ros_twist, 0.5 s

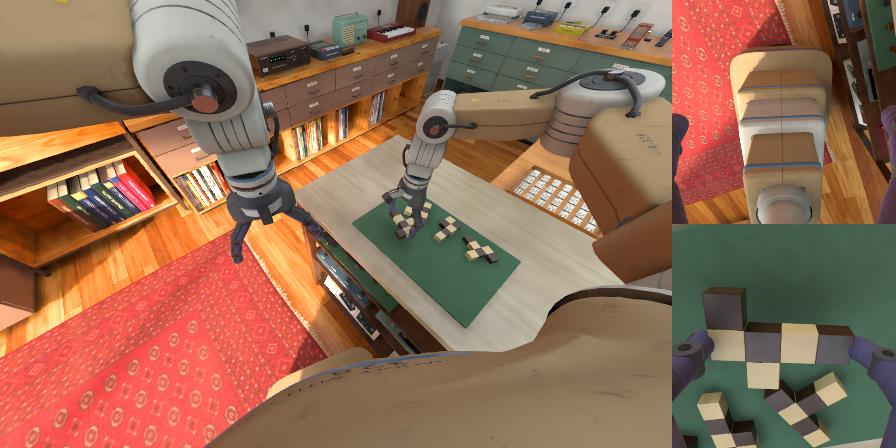R 422 -369 65, 0 0 -100, 100 3 0, 88, tips 0 -54 146, 0 50 146. L 347 -25 235, 0 0 -100, 0 -100 0, 126, tips 0 75 146, 0 -74 147. Base. Camera 103 -46 579, 58 -21 -79, -36 -93 -1

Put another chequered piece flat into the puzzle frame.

right_twist: {linear: {x: -0.143, y: -0.221, z: 0.014}, angular: {x: 0.00, y: 0.01, z: 0.11}}
right_gripper: {position: 0.073}
right_thumb: {thumb_x: 0.000, thumb_y: 0.000, thumb_z: 0.000}
right_index: {index_x: 0.000, index_y: 0.000, index_z: 0.000}
left_twist: {linear: {x: 0.000, y: -0.001, z: 0.000}, angular: {x: 0.00, y: 0.00, z: 0.00}}
left_gripper: {position: 0.126}
left_thumb: {thumb_x: 0.000, thumb_y: 0.000, thumb_z: 0.000}
left_index: {index_x: 0.000, index_y: 0.000, index_z: 0.000}
cmd_vel: {linear: {x: 0.000, y: 0.000}, angular: {z: 0.000}}
